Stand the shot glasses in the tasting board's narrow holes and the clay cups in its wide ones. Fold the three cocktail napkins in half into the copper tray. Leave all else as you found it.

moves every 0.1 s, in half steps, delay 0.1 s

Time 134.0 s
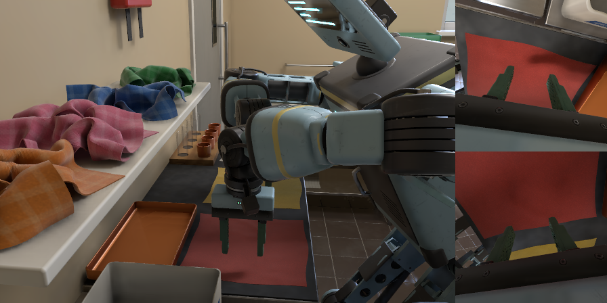C520 R510619467500600500401500516058e505563544 L503619421500600500401500515056e554544367

hold
R500508500 L499508502
R498518499501500498500 L499516502498500499500
R497526498 L500522500
R495528497 L498526499
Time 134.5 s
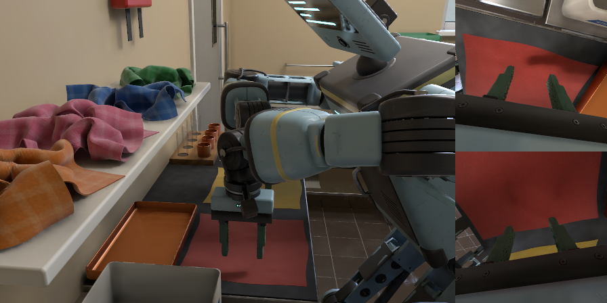C520 R510620467500600500401500516058e505564543 L503620421500600500401500516056e553544367

R497528498 L500528500
R498528499 L500524500
R498522499 L499518502
R500516500 L499514502
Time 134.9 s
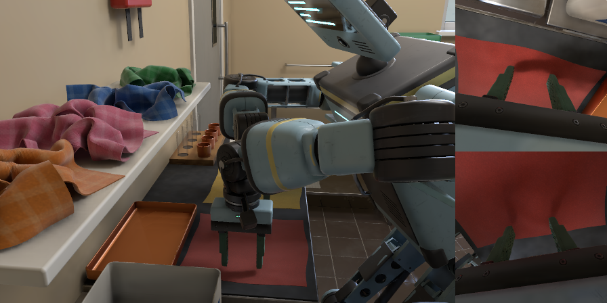C520 R509626467501600500401500515058e505567543 L502626421500600499401500516056e552546368

R500512500 L500510500
R500508500 L501508498
R500506500 L500506500
L500504500
